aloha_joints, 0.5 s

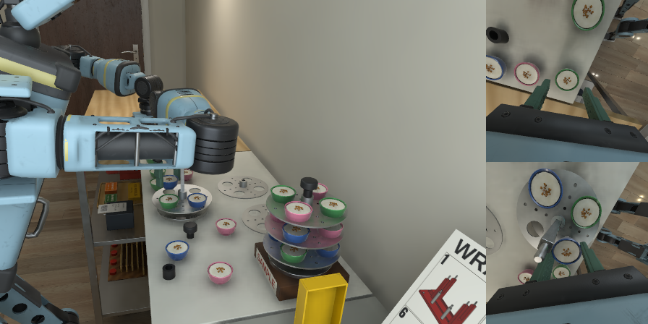R joints 107 10 -89 105 84 -91 -20, 390 28 77, 0 0 -100, -91 -41 0, 50. L joints 120 68 -106 119 88 -80 -45, 420 335 63, 0 -1 -100, -100 8 0, 63. Torso joints 440. Camera 139 -879 507, 43 82 -37, 89 -45 5
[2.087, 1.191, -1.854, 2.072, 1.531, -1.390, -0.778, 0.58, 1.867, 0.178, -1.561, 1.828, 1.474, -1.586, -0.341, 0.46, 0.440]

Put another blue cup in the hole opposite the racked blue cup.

[2.064, 1.177, -1.860, 2.067, 1.510, -1.369, -0.769, 0.58, 1.854, 0.175, -1.571, 1.823, 1.459, -1.576, -0.342, 0.37, 0.440]
